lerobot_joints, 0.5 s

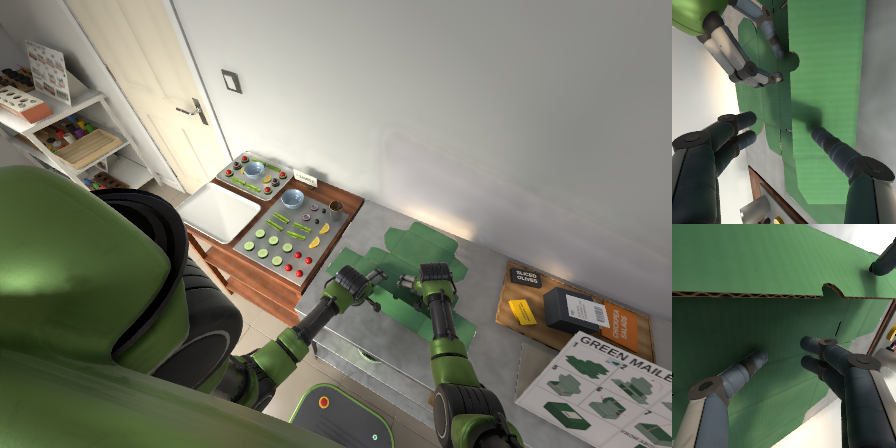R joints -22 18 62 -15 -74 -63, 573 11 893, 18 49 -85, -10 87 48, 36, tips 0 -27 146, 12 26 146, -12 26 146. L joints -12 -10 98 2 -77 -7, 508 110 938, 73 -26 -63, -59 21 -78, 60, tips 0 39 145, 12 -38 146, -12 -38 146. Torso joints 816. Base. Head 29 53. Camera 93 35 1814, 52 29 -80, 49 -87 0
{"right_j1.pos": -22.4, "right_j2.pos": 18.2, "right_j3.pos": 61.7, "right_j4.pos": -15.0, "right_j5.pos": -73.8, "right_j6.pos": -63.0, "right_grip.pos": 28, "right_thumb_x.pos": 0.0, "right_thumb_y.pos": -26.9, "right_thumb_z.pos": 146.2, "right_index_x.pos": 11.5, "right_index_y.pos": 25.9, "right_index_z.pos": 146.2, "right_middle_x.pos": -11.5, "right_middle_y.pos": 25.7, "right_middle_z.pos": 146.2, "left_j1.pos": -12.3, "left_j2.pos": -9.9, "left_j3.pos": 97.9, "left_j4.pos": 1.5, "left_j5.pos": -77.0, "left_j6.pos": -7.3, "left_grip.pos": 47, "left_thumb_x.pos": 0.0, "left_thumb_y.pos": 38.9, "left_thumb_z.pos": 145.4, "left_index_x.pos": 11.5, "left_index_y.pos": -37.8, "left_index_z.pos": 146.3, "left_middle_x.pos": -11.5, "left_middle_y.pos": -37.8, "left_middle_z.pos": 146.3, "t1.pos": 816.2, "forward.pos": 0.0, "left.pos": 0.0, "turn_left.pos": 0.0, "pan.pos": 29.4, "tilt.pos": 53.2}

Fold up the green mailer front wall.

{"right_j1.pos": -22.3, "right_j2.pos": 18.4, "right_j3.pos": 58.7, "right_j4.pos": -13.6, "right_j5.pos": -72.3, "right_j6.pos": -63.0, "right_grip.pos": 43, "right_thumb_x.pos": 0.0, "right_thumb_y.pos": -45.9, "right_thumb_z.pos": 148.3, "right_index_x.pos": 11.5, "right_index_y.pos": 25.5, "right_index_z.pos": 146.2, "right_middle_x.pos": -11.5, "right_middle_y.pos": 26.0, "right_middle_z.pos": 146.2, "left_j1.pos": -11.1, "left_j2.pos": -9.9, "left_j3.pos": 97.9, "left_j4.pos": 2.1, "left_j5.pos": -76.5, "left_j6.pos": -10.0, "left_grip.pos": 48, "left_thumb_x.pos": 0.0, "left_thumb_y.pos": 39.3, "left_thumb_z.pos": 145.7, "left_index_x.pos": 11.5, "left_index_y.pos": -37.3, "left_index_z.pos": 146.5, "left_middle_x.pos": -11.5, "left_middle_y.pos": -37.3, "left_middle_z.pos": 146.5, "t1.pos": 814.9, "forward.pos": 0.1, "left.pos": 0.0, "turn_left.pos": 0.0, "pan.pos": 29.4, "tilt.pos": 53.2}
